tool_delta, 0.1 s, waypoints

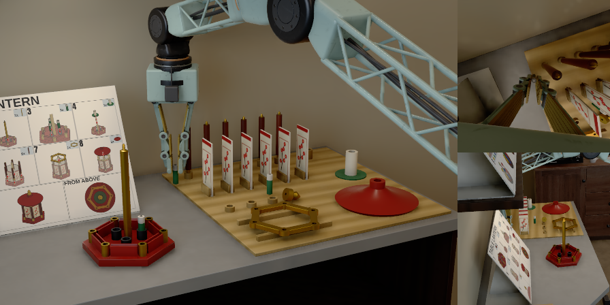R -134 611 1767, 0 100 0, 100 0 0, 13. Camera 675, 0 31 95, 100 0 0

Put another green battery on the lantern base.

R489499463499500500488
